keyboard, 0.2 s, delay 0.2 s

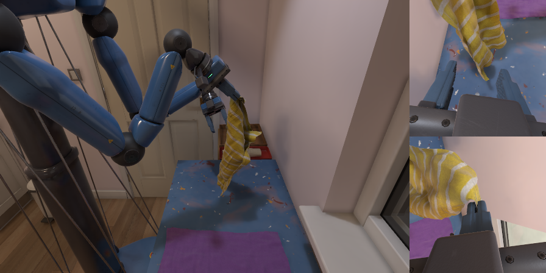R 83 214 645, 71 70 14, 71 -71 -4, 2. L 46 411 823, 26 64 -72, -91 42 5, 60. Base. Camera 1504, -2 48 87, 100 5 0

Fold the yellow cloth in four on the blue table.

-
